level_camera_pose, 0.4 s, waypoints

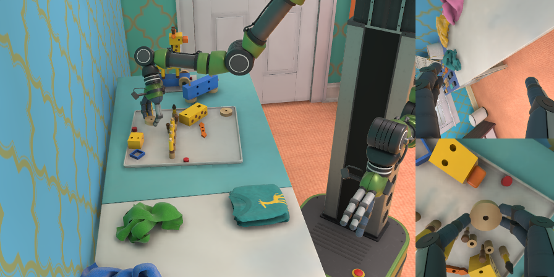R -248 961 1565, -16 99 1, -55 -10 83, 41, tips 0 -29 145, 12 29 146, -12 29 147. L 328 851 854, -45 66 -59, 40 75 53, 126, tips 0 75 145, 12 -74 147, -12 -74 147. Base. Camera 1029, -2 56 83, 100 4 0
R438740641484599501445490583041t500500500i500500500m500500500 L582713464455566441540575553126t500500500i500500500m500500500 B500500500

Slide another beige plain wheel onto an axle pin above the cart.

R443730648447584506439456566027t500515496i500486497m500486497
